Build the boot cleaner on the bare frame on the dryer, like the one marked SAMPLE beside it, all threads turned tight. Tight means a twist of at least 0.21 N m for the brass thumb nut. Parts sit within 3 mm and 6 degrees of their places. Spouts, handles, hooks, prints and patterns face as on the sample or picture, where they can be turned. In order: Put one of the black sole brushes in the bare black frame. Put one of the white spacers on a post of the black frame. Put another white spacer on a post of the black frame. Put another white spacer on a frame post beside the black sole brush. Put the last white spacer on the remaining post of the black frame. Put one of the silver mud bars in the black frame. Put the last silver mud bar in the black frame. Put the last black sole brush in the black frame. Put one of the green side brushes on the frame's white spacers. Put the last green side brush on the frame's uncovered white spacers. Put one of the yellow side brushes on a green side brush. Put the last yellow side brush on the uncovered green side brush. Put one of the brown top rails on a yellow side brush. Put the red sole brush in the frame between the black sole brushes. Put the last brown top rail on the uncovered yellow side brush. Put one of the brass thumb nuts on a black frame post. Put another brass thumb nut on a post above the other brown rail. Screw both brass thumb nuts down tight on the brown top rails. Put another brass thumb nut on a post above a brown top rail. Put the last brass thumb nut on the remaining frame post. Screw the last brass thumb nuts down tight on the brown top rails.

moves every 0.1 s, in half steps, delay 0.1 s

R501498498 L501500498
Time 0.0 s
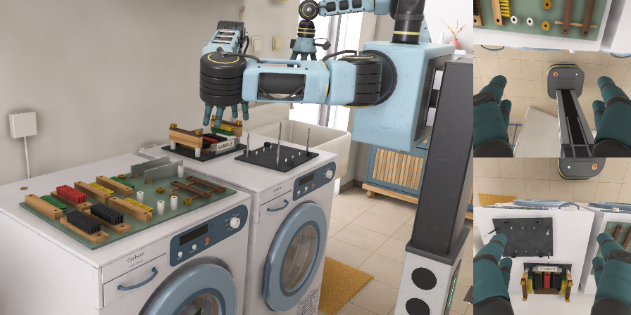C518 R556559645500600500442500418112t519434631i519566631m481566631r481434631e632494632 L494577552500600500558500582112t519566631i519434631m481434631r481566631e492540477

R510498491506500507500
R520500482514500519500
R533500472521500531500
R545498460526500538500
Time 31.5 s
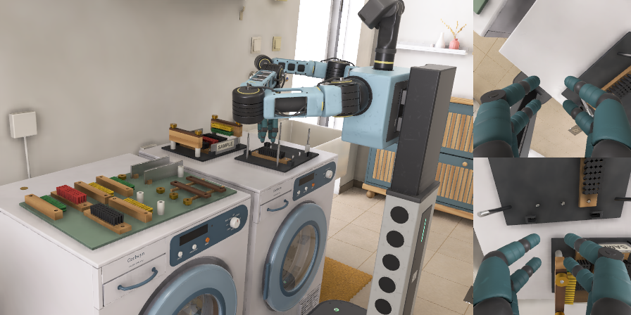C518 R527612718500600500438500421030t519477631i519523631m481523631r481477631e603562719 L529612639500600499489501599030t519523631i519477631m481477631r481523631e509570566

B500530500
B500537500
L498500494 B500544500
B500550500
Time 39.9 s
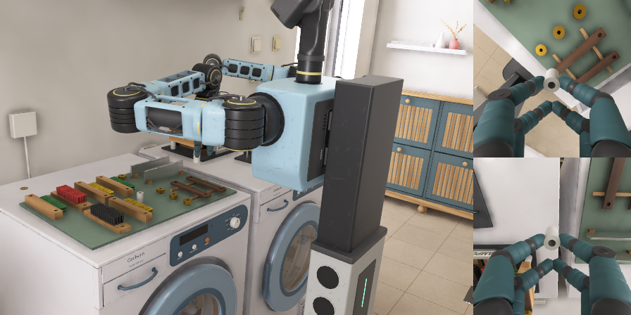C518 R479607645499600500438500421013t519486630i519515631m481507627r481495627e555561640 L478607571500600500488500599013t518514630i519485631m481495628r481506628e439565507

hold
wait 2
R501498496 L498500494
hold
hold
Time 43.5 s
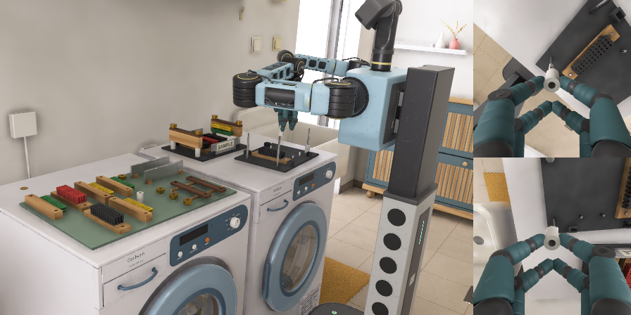C518 R552607736499600500437500422013t519486630i519514631m481507627r481495627e628561730 L550607662500600500489500599013t518514630i519485631m481495628r481506628e510565598

hold
hold
hold
hold
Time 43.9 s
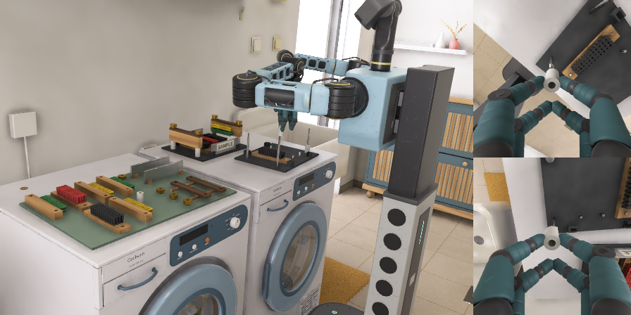C518 R551607735500600500437500422013t519486630i519515631m481507627r481495627e628561730 L550607661500600500489500599013t518514630i519485631m481495628r481506628e510565598

hold
hold
hold
R494500493 L496506495500498500500
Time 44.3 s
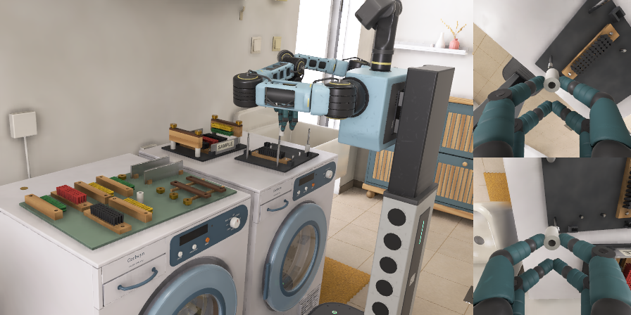C518 R551607736500600500437500422013t519486630i519515631m481507627r481495627e628561730 L550607661500600500489500599013t518514630i519485631m481495628r481506628e510565598

R488504493500498500500 L491514492498498499500
R485512492 L491518492496498499500
R487520491500496500500 L492518494
R491518492
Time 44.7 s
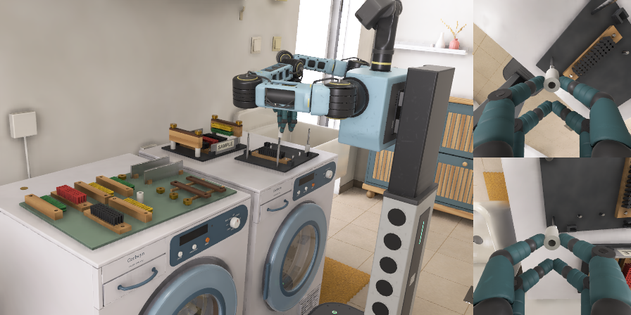C518 R549608735500600500438500422013t519486630i519514631m481507627r481495627e626562730 L549610661500600498488502599013t518514630i519485631m481495628r481506628e509566597

hold
hold
hold
hold
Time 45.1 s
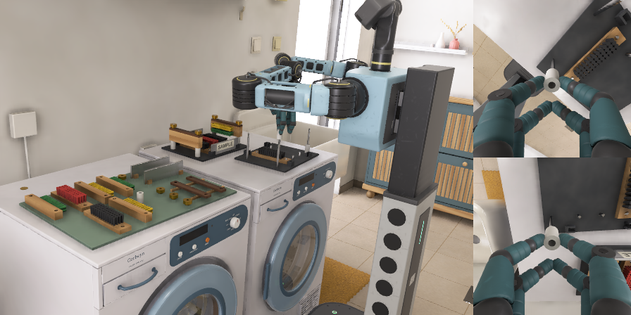C518 R549610734500600500439500421013t519486630i519515631m481507627r481495627e625562730 L548611660500600498488502599013t518514630i519485631m481495628r481506628e509566597

R502500499 L501502498500498500500
R502502499 L501504498
R502506499500502500500 L502508499
R501510498 L502510499
R501516498 L501516498
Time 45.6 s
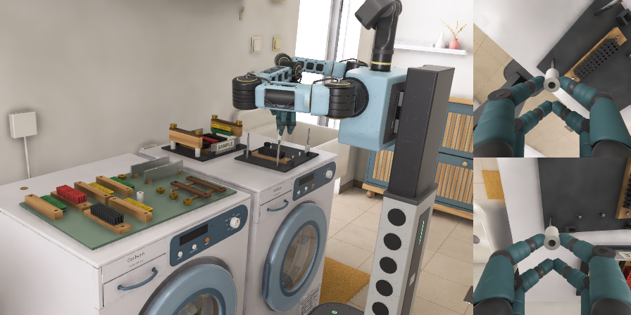C518 R549611735500600500439500421013t519486630i519515631m481507627r481495627e625563730 L548612661500600498487502599013t518514630i519485631m481495628r481506628e509567597

R501522498 L501522498
R501524498 L501526498
R501526498 L501526498
R501522498 L501522498
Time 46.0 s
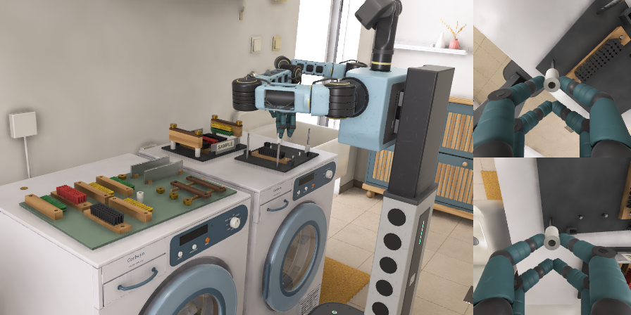C518 R549615735500600500438500421013t519486630i519515631m481507627r481495627e625564730 L549615661500600497487503599013t518514630i519485631m481495628r481506628e509569597

R501518498 L501518498
hold
hold
hold
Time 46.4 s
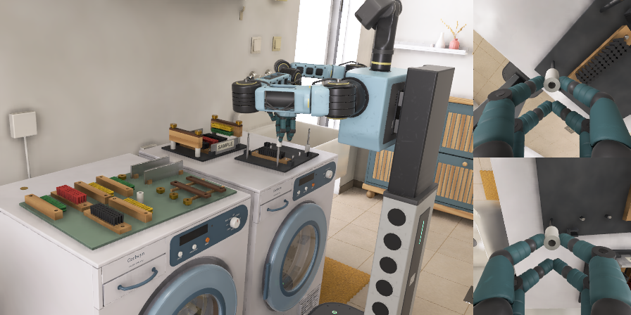C518 R549618735500600500438500421013t519486630i519515631m481507627r481495627e626565730 L549618661500600498487503599013t518514630i519485631m481495628r481506628e509570597

L501500498
hold
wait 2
Li499523488
hold
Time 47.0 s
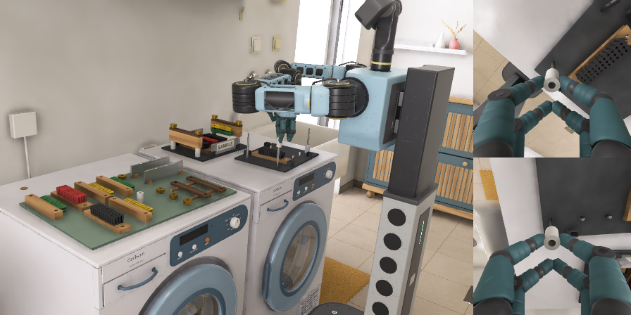C518 R549618735500600500438500421013t519486630i519515631m481507627r481495627e626565730 L549618661500600498487502599013t518514630i519485631m481495628r481506628e509570596

hold
R501506498 L502506499
R501514498 L502514499
R501532498 L501532498
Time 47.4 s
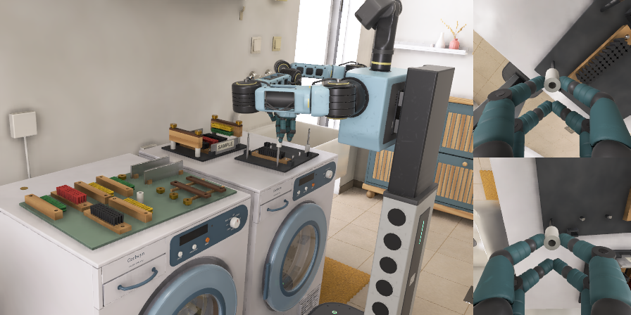C518 R549618735500600500438500421013t519486630i519515631m481507627r481495627e626565730 L549619661500600498487502599013t518515631i519485630m481495628r481506628e509570597

R501548498 L501548498
R501564498 L501564498
R500572500 L501572498
R501572498 L501572498
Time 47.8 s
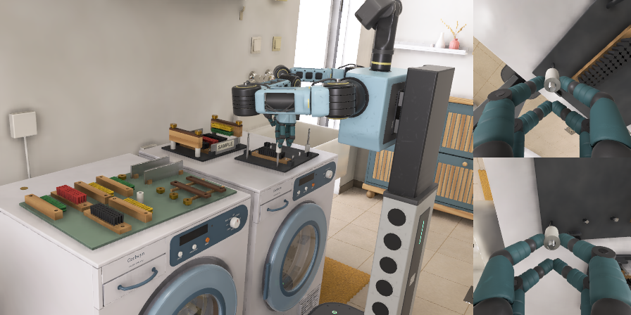C518 R549628735500600500438500421013t519485630i519514631m481507627r481495627e625569729 L549628661500600497487503599013t518515630i519485630m481495628r481506628e510574596

R501566498 L501568498
R501552498 L501554498
R501536498t500511496i500483493m500491496r500508496 L501536498t500490496i499517492m500510495r500490495
R501518498t500504499i500494498m500497499r500503499 L501520498t500497499i500506498m500503499r500497499
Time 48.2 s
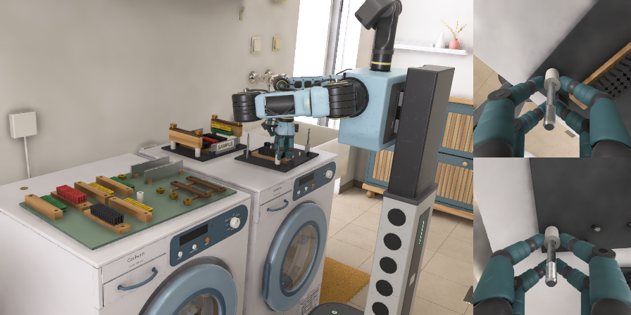C518 R549637735500600500438500421013t519485630i519514631m481507627r481495627e625573729 L549637661500600497487503599013t518515631i519485630m481495628r481506628e510578596

R501508498t500499500i500501500m500501500r500499500 Lt500501500i500499500m500499500r500501500
Rt500497500i500503500m500503500r500497500 Lt500503500i500497500m500497500r500503500
Rt500495500i500505500m500505500r500495500 Lt500505500i500495500m500495500r500505500
Rt500493500i500506500m500509502r500489502 Lt500507500i500493500m500489501r500511501
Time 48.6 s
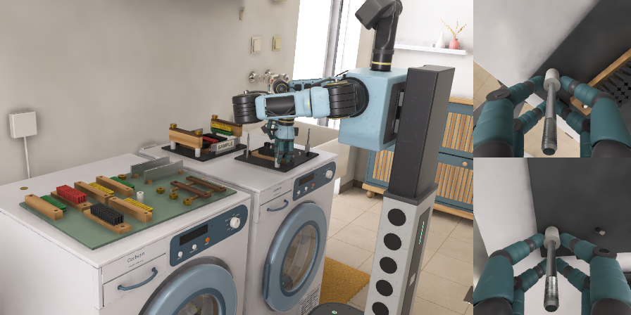C518 R549638735500600500438500421018t519483630i519517631m481509628r481493627e625574729 L549639661500600498487502599018t518517631i519483630m481492628r481508628e511579596

Rt500496501m500510503r500488503 Lt500504500i500496500m500489502r500511502
Ri500502500m500509503r500490503 Lm500490502r500512503
Rr500493502
Rm500504501 Lm500496501
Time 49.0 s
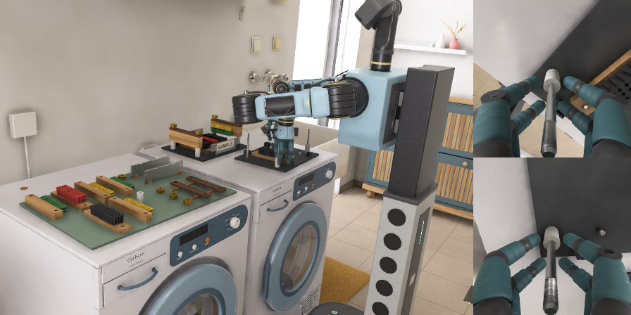C518 R549638735500600500438500421028t519478631i519522631m481520631r481481630e625573729 L549639661500600498487502599028t518522631i519478631m481480630r481520631e510579596

Li500500501
hold
Rr500499500
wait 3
R501486498 L499486498
R501470498 L501470498502500499500
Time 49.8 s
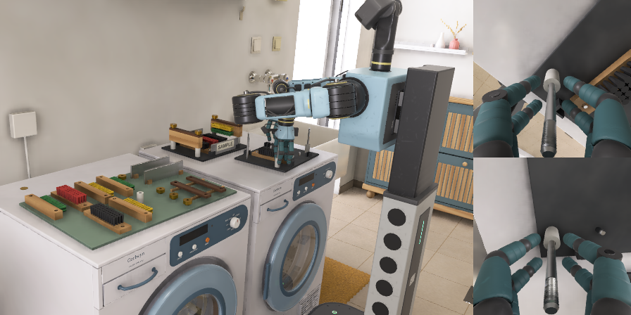C518 R549638735500600500438500421028t519478631i519522631m481522631r481478631e625573729 L549639661500600498487502599028t518522631i519478631m481478631r481522631e510579596

R501444498 L501444498504500501500
R501422498t500504500i500496500m500496500r500504500 L501422498t500501500i500499499m500499500r500501500
R501404498t500505499i500494499m500494499r500506499 L499404498
R499398496500498500500t500503500i500497500m500497500r500503500 L498398499502498499500i500499500
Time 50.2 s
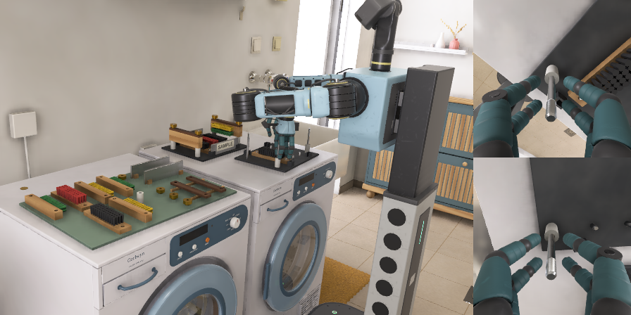C518 R549628735499600500438500421022t519481631i519519631m481519631r481481631e626569730 L549628661500600500487500599029t518523631i519477631m481478631r481522631e509574595

R486402487500492500500t500505498i500493498m500493498r500506498 L482404501502494499500m500499500
R471418477500486500500t500500501i500500501m500501500r500500501 L460418505500486500500
R445442460500474500500t500499501 L429444512500476500500
R424468445500466500500t500498501i500503501m500503501 L403466517500466500500
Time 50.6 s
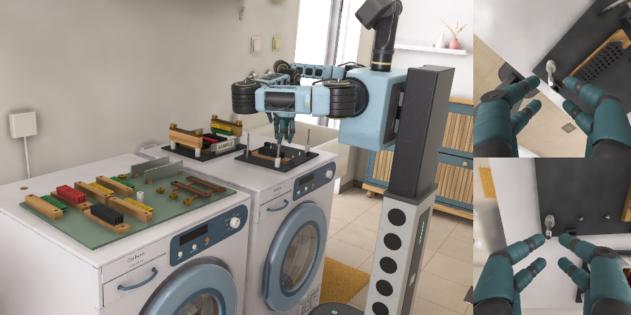C518 R545614732499600500444499417018t519483631i519517631m481517630r481483631e622564728 L544614662500600500481500598030t518523631i519477631m481477631r481523631e508568594

R411486436502460499500 L387486520500460500500
R411496436502460499500 L383494519500458500500
R426498446502466499500 L403498517501464502500
R449498459501470502500 L431498512501474502500
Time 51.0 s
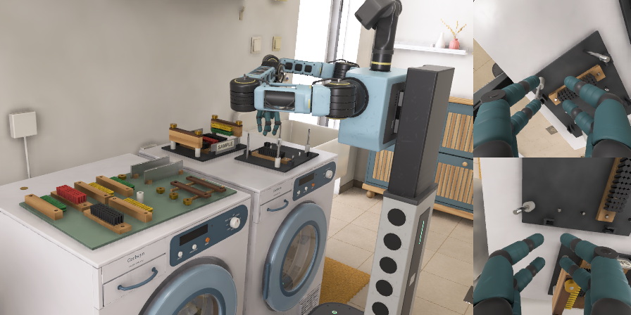C518 R532612724500600500461500408020t519482631i519518631m481518631r481482631e607563720 L527612665501600500462501593030t518523631i519477631m481477631r481523631e508567591

R472498475501460502500 L462500507501484502500
R488498489501442502500 L484500502
R499498496500414500500 L496500501501496502500
R501498498500392500500
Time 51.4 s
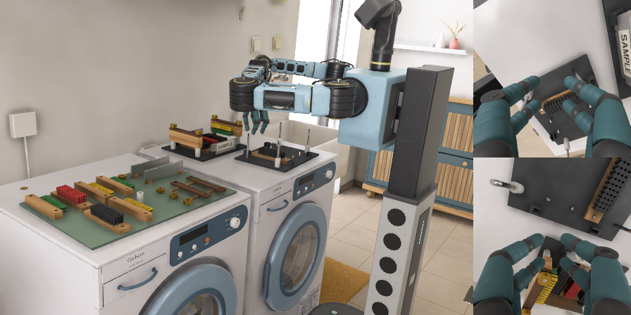C518 R527612720500600500484500401020t519482631i519518631m481518631r481482631e604563718 L520612666501600500454500589030t518523631i519477631m481477631r481523631e507567591

R501498498500378500500 L502500499501498502500
R502498499500374500500 L501498498500498500500
R502498499500386500500
R504500499500404500500 L501498498500498500500
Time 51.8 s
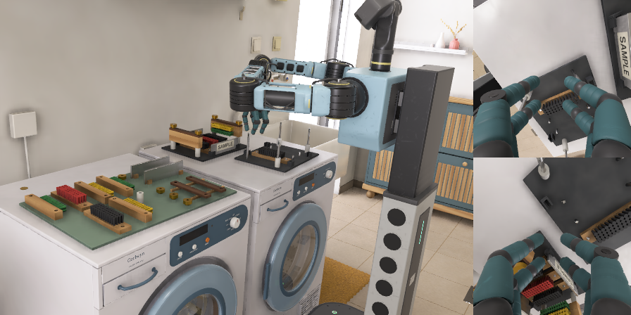C518 R527612720500600500548500412020t519482631i519518631m481518631r481482631e603562717 L520612666500600500453500588030t518523631i519477631m481477631r481523631e507567591

R504500499500438500500
hold
R502498499
hold
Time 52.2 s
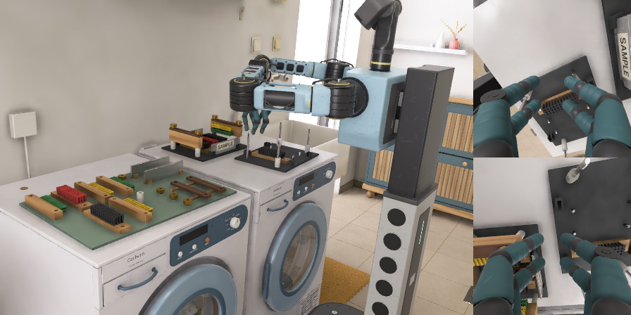C518 R527612720500600500575500434020t519482631i519518631m481518631r481482631e603563717 L520612666500600500452500588030t518523631i519477631m481477631r481523631e507567591

R501498498
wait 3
R504498499
R504498501
hold
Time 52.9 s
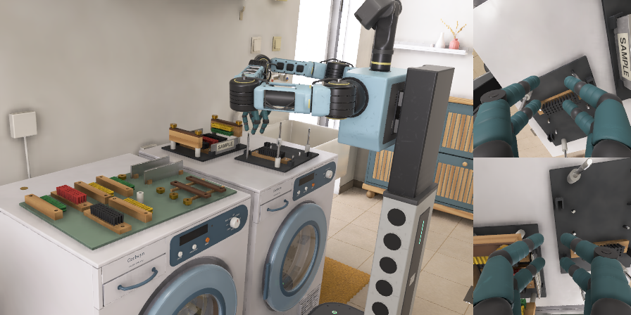C518 R527612720500600500575500434020t519482631i519518631m481518631r481482631e603562717 L520612666500600500452500588030t518523631i519477631m481477631r481523631e507567591

R504500499
hold
hold
hold
B500502500
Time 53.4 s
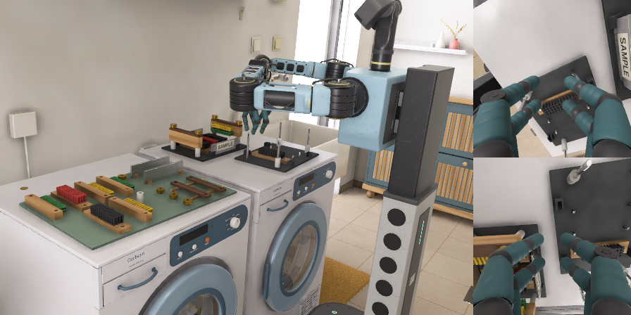C518 R527612720500600500575500434020t519482631i519518631m481518631r481482631e604563718 L520612666500600500452500588030t518523631i519477631m481477631r481523631e507567591

B500507500
B500514500
R499498496500498500500 B500522500
L498500494 B500530501
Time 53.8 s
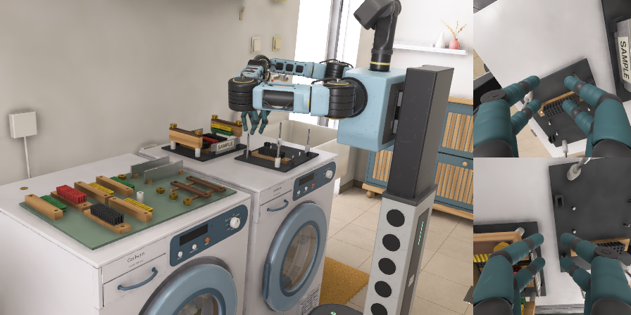C518 R524612716500600499575500434020t519482631i519518631m481518631r481482631e600563714 L518612663500600500452500588030t518523631i519477631m481477631r481523631e504567587

L498500494 B500537501
R500498494 B500543501
B500549500
B500555500
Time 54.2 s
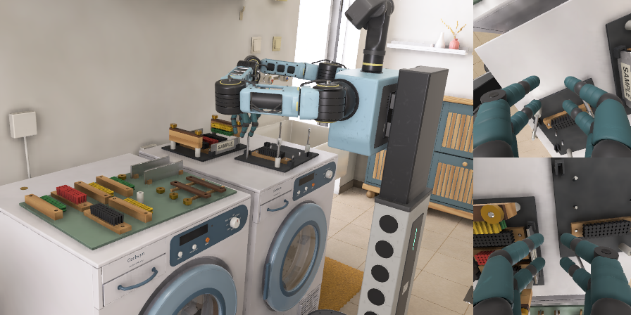C518 R511612700500600499576499435020t519482631i519518631m481518631r481482631e589563700 L505612647500600500452500588030t518523631i519477631m481477631r481523631e494567574

B500560500
B499564501
B499567501
B500569501
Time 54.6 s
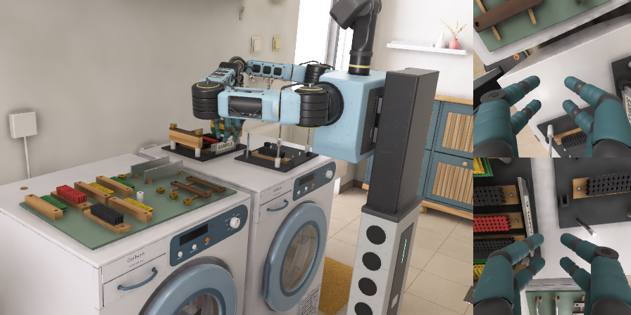C518 R495612679500600500576499435020t519482631i519518631m481518631r481482631e573563680 L488612625500600500452500588030t518523631i519477631m481477631r481523631e478567553

B500571501
B500572501
B500572501
B500570501
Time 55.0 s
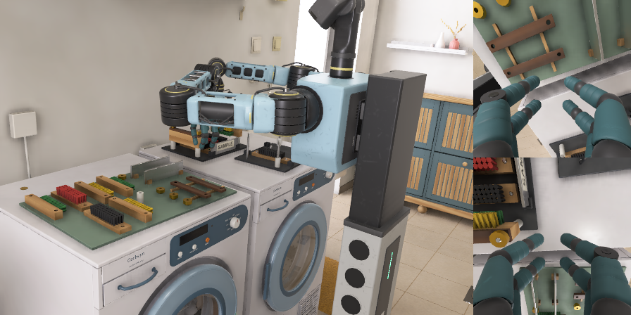C518 R476612655500600500576499435020t519482631i519518631m481518631r481482631e555563656 L469612602500600500452500588030t518523631i519477631m481477631r481523631e459567530

B499569501
B500566501
B500563501
B500558501
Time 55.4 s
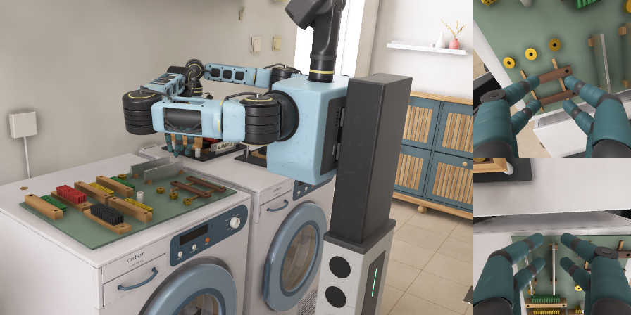C518 R461612636500600500576500436020t519482631i519518631m481518631r481482631e537563635 L454612582500600500451500587030t518523631i519477631m481477631r481523631e442567507

B499554500
R504498501 B500548500
B500542501
B500535501
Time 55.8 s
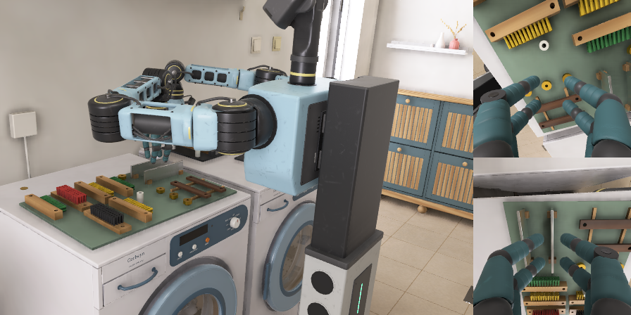C518 R446612618500600500577500436020t519482631i519518631m481518631r481482631e525563619 L441612564500600500451500587030t518523631i519477631m481477631r481523631e430567491

B500529500
B500521500
B500513500
hold
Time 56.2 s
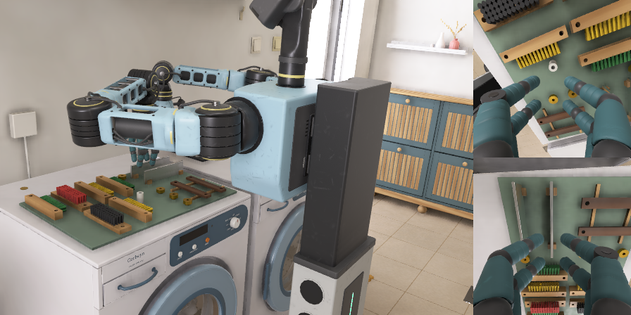C518 R442612612501600500577499436020t519482631i519518631m481518631r481482631e519563611 L436612558500600500451500587030t518523631i519477631m481477631r481523631e424567484

hold
hold
hold
hold
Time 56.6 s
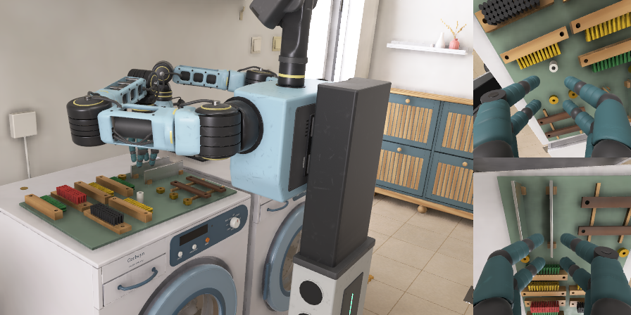C518 R442612613500600499577499436020t519482631i519518631m481518631r481482631e519563611 L436612559500600500451500587030t518523631i519477631m481477631r481523631e424567484

hold
R507514504 L507514504
R512532511 L513532511
R512562513 L516562512
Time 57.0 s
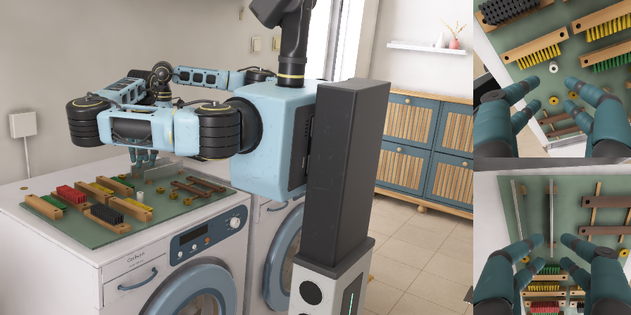C518 R443615613500600500577500436020t519482631i519518631m481518631r481482631e519563611 L437615560500600500451500587030t518523631i519477631m481477631r481523631e424568484

R509582510 L513582509500498500500
R507578504 L507582504
R504560501 L504568501
R504534499 L502540499
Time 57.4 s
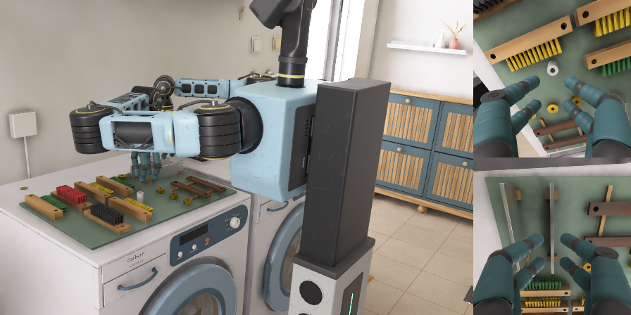C518 R443627615501600499577499436020t519482631i519518631m481518631r481482631e520569612 L438628561500600500451500587030t518523631i519477631m481477631r481523631e425573485

L503520497
L501506498
hold
hold
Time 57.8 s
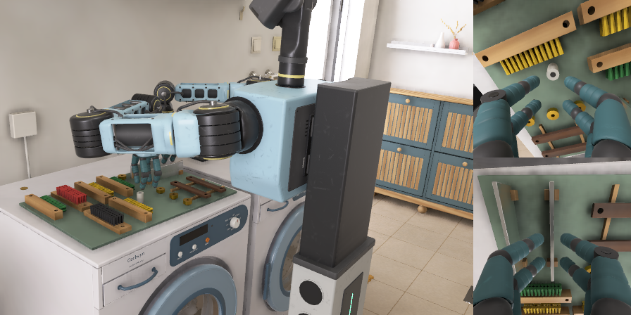C518 R444628614500600500577499436020t519482631i519518631m481518631r481482631e520570612 L438629561500600500451500587030t518523631i519477631m481477631r481523631e425574485

R501498498
hold
L502498499
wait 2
R502506499 L504506501
R504516501 L507516502
R504532501 L507532502
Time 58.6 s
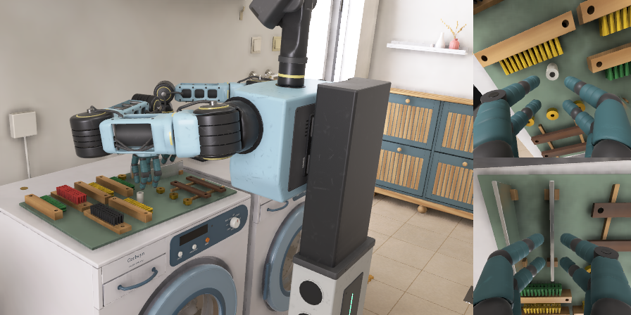C518 R444629614500600500577500436020t519482631i519518631m481518631r481482631e520570612 L438630561500600500451500587030t518523631i519477631m481477631r481523631e425575485

R504544501 L504544501
R502544499 L502544499
R502534499 L501536498
L501522498
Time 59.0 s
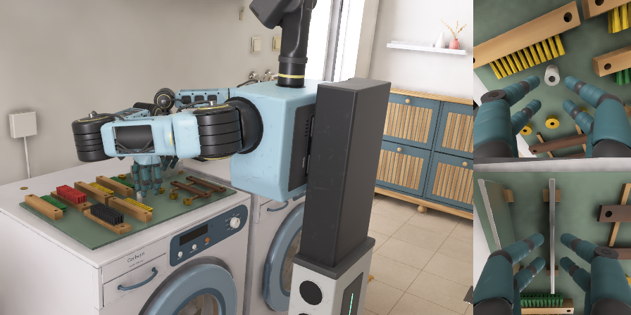C518 R444636615500600499577499436020t519482631i519518631m481518631r481482631e520573611 L439637561500600500451500587030t518523631i519477631m481477631r481523631e426577486

R504508499
hold
Rt500506500i500494500m500495500r500506500 Lt500495500i500506500m500505500r500494500
Lt500489500i500512500m500511500r500488500
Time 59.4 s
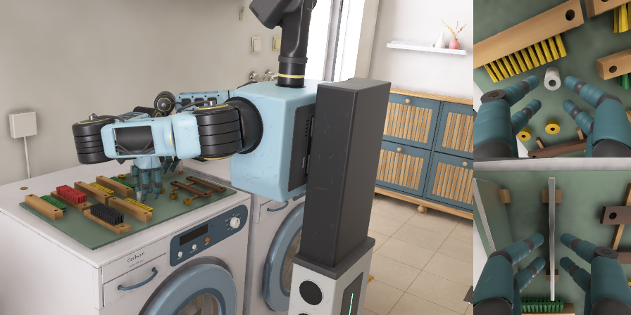C518 R444637615500600500577499436015t519485631i519516631m481516631r481485631e520574611 L439638561500600500451500587025t518520631i519479631m481479631r481520631e426578486

Rt500506500m500495500r500506500 Lt500489500m500511500
Rt500506500i500494500m500495500r500506500 Lt500497499i500507498m500506498r500494498
R501498498t500506500i500494500m500495500r500506500 Lt500493497i500514494m500512495r500489495
Rt500506500i500494500m500495500r500506500 Lt500488494i500522489m500517491r500483491
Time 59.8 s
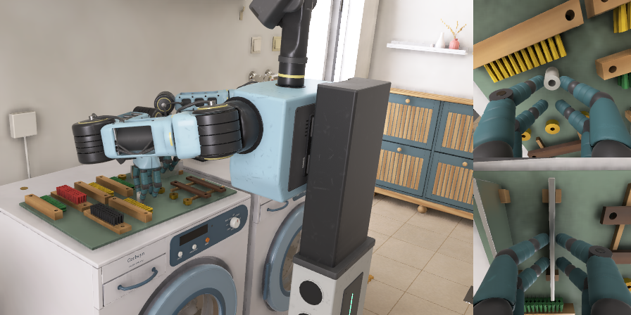C518 R444637615500600500577499436004t519491632i519511632m481511631r481490632e520574611 L439638561500600500451500587015t518516631i519485631m481489629r481510629e426578486

Rt500501499i500499499m500495500r500501499 Lt500486494m500516492r500484492
Rt500505498i500493497m500495498r500506497 Lt500485494i500522490m500513494r500487494
Rt500510495i500484493m500487494r500515493
Rt500516492i500477488m500480489r500522488
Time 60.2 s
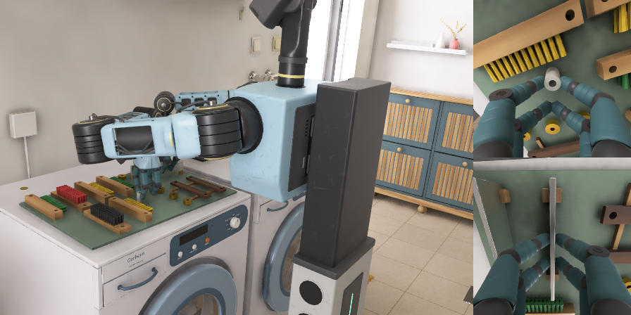C518 R444637615500600500577499436002t519492631i519510631m481509631r481492631e520574611 L439638561500600500451500587013t518515630i519486631m481494627r481505627e426578486

Rt500516492i500477487m500479488r500523487 Lm500512494
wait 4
R502496499
hold
hold
R504482499 L501484498
R504464499 L501466498
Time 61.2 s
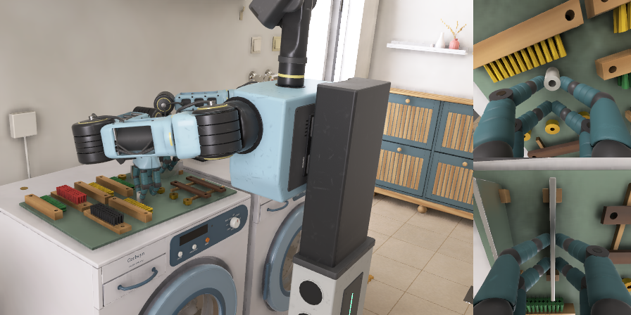C518 R444637615500600500577499436000t519493631i519509631m481509631r481493631e520573611 L439638561500600500451500587013t518514630i519486631m481494627r481505628e426578486

R504432499 L501436498
R506406498 L504410501
R517386510 L508392514500502500500
R534382524500496500500 L514386533
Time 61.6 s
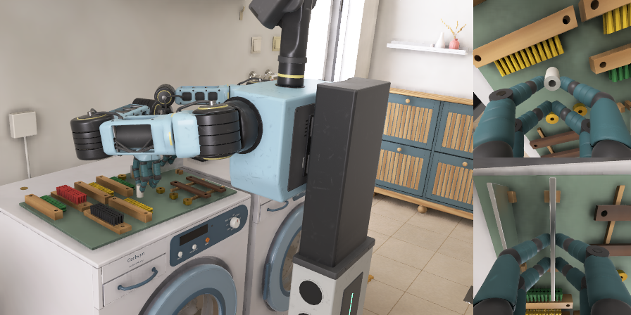C518 R444627615500600500577500436000t519493631i519509631m481509631r481493631e521568613 L439628561500600500451500587013t518514630i519486631m481494627r481505628e425573486

R558388544500494500500 L522392560
R580402560500492500500 L530404583
R596426572500490500500 L536430602
R603452577499488498500 L539454607
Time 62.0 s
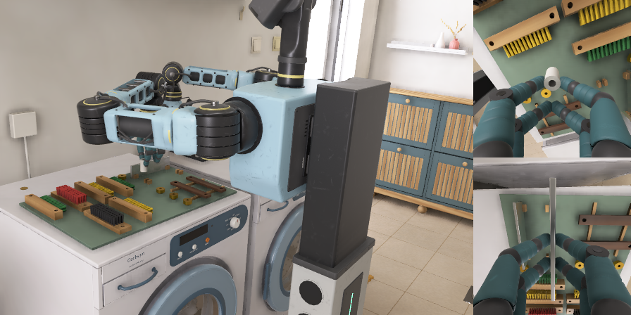C518 R453610622500600500579500438000t519493631i519509631m481509631r481493631e531562619 L441611571500600500451500587013t518514630i519486631m481494627r481505628e430565499

R590474566499490498500 L533476593
R570488549499492498500 L524490568
R541494528 L513496538
hold
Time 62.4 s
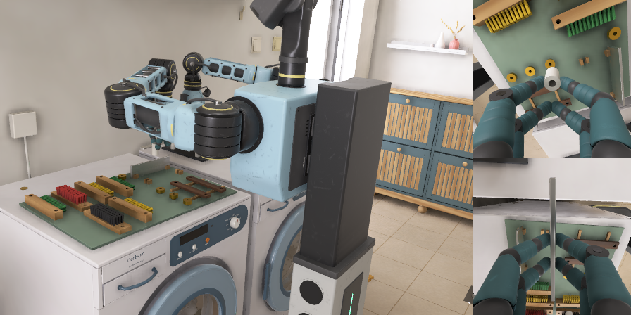C518 R466605633500600500582500442000t519493631i519509631m481509631r481493631e542561624 L447607586501600499451501587013t518514630i519486631m481494627r481505628e439562511

hold
L501500498
hold
hold
